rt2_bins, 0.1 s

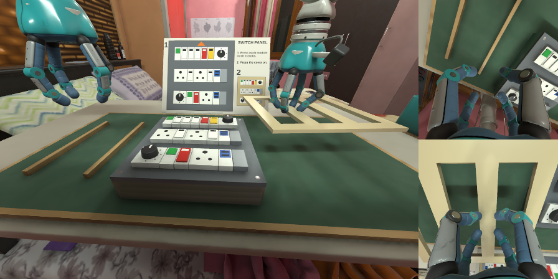R 547 -78 104, 1 0 -100, 49 87 1, 34, tips 0 -24 121, 23 0 122, 0 23 122, -26 0 122. L 372 293 151, -1 1 -100, 99 -11 -2, 55, tips 0 34 123, 34 0 123, 0 -34 123, -34 0 123. Camera 165 22 212, 84 21 -50, 24 -97 0

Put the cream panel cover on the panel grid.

0 117 142 128 128 128 153 217 128 128 128 128 128 128 128 128 128 128 128 128 128 128 128 128 128 128 143 128 128 128 128 128 128 128 128 128 128 128 128
